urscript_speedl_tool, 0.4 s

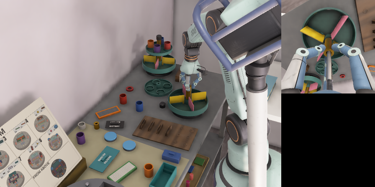R 206 887 1296, 1 100 0, -99 1 -17, 21, tips 0 -16 147, 17 9 147, -18 10 147. Base. Camera 1025, -2 58 81, 100 3 0

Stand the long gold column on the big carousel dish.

speedl(in_tool([0.000, 0.000, 0.006, 0.00, 0.00, 0.00]), a=5)
rq_move(245)
set_thumb([0.000, 0.000, 0.000])
set_index([0.000, 0.000, -0.003])
set_middle([0.000, 0.000, 0.000])
set_base([0.000, 0.000, 0.000])
